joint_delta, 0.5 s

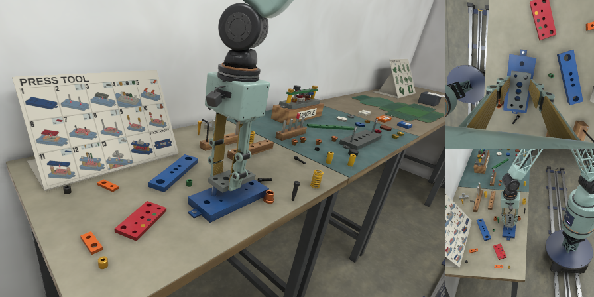R joints -3 30 117 0 33 -62, 687 30 935, 0 0 -100, 90 -44 0, 55. Torso joints 73. Base. Camera 491 623 1292, 31 -85 -42, -92 -38 10

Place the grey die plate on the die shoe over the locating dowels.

R497523508489472517490 B500500500
